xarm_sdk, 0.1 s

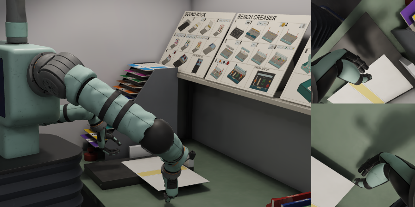R 429 -188 874, 33 84 -44, -16 -41 -90, 16, tips 13 25 105, 18 54 106, 3 54 105. L 445 151 942, 89 -13 -44, 45 0 89, 12, tips 13 -27 105, 18 -52 105, 3 -52 106. Base. Camera -561 -1433 1507, 59 78 -20, 80 -60 0
right.set_servo_cartesian([428.8, -187.8, 874.4, -115.9, 0.1, -21.3])
right.set_gripper_position(173)
right.move_thumb(12.6, 24.8, 104.8)
right.move_index(17.7, 53.9, 105.8)
right.move_middle(3.5, 53.7, 105.5)
left.set_servo_cartesian([445.5, 151.4, 942.4, 116.3, 3.4, 83.4])
left.set_gripper_position(124)
left.move_thumb(12.7, -27.3, 104.6)
left.move_index(17.8, -51.6, 105.4)
left.move_middle(3.4, -51.7, 105.5)
base.move(0.0, 0.0, 0.0)

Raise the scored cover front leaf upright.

right.set_servo_cartesian([431.7, -178.1, 865.1, -116.3, 0.2, -21.1])
right.set_gripper_position(172)
right.move_thumb(12.7, 24.7, 104.8)
left.set_servo_cartesian([444.3, 144.8, 935.2, 120.1, 0.1, 79.1])
left.set_gripper_position(121)
left.move_index(17.7, -50.9, 105.6)
left.move_middle(3.4, -51.8, 105.6)
base.move(0.1, 0.0, 0.0)
